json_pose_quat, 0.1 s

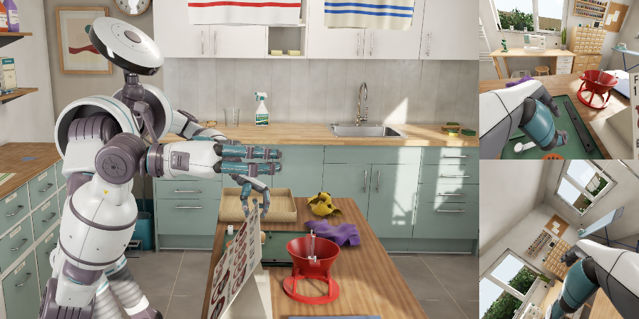R 548 -599 1394, 79 61 -6, 61 -79 3, 119, tips 21 -14 152, 30 130 154, 6 130 155. L 482 197 952, 3 -58 -82, -100 -7 0, 20, tips 22 -30 153, 23 -86 155, 9 -55 93. Base. Camera 640 -1474 1612, -13 96 -26, 99 13 1
{"right": {"position": [0.548, -0.599, 1.394], "rotation": [0.212, -0.685, -0.244, -0.653], "gripper": 0.119, "thumb": [0.021, -0.014, 0.152], "index": [0.030, 0.130, 0.154], "middle": [0.006, 0.130, 0.155]}, "left": {"position": [0.482, 0.197, 0.952], "rotation": [0.209, 0.696, -0.651, 0.221], "gripper": 0.020, "thumb": [0.022, -0.030, 0.153], "index": [0.023, -0.086, 0.155], "middle": [0.009, -0.055, 0.093]}, "base": [0.000, 0.000, 0.000]}

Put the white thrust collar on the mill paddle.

{"right": {"position": [0.549, -0.599, 1.394], "rotation": [0.212, -0.686, -0.243, -0.652]}, "left": {"position": [0.452, 0.234, 0.934], "rotation": [0.201, 0.717, -0.628, 0.228], "thumb": [0.022, -0.031, 0.153], "index": [0.022, -0.085, 0.155]}}
